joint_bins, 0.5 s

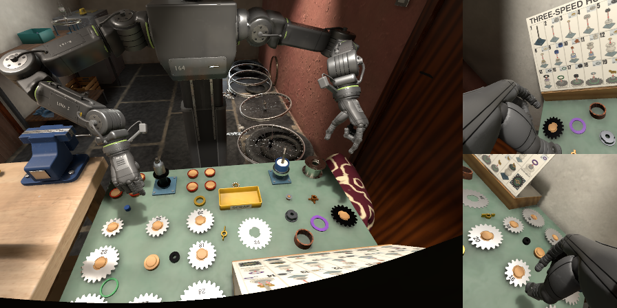R joints 65 64 -90 121 40 -48 61, 470 -183 931, -3 12 -99, 97 26 1, 10, tips 13 23 105, 13 55 105, 5 37 62, -9 34 55, -18 33 50. L joints -12 79 9 124 53 -62 74, 471 371 1042, 17 -30 -94, -87 -49 0, 40, tips 12 -3 105, 12 -75 105, 5 -37 62, -8 -33 55, -18 -33 50. Torso joints 789. Base. Camera 886 23 1404, -74 9 -66, 12 99 0

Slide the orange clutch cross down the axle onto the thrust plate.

128 128 128 128 128 128 128 33 128 128 128 128 128 128 128 128 128 128 128 128 128 128 128 129 114 105 121 104 141 129 79 128 119 128 128 138 128 128 128 128 128 128 128 128 128 128 128 128 128 128
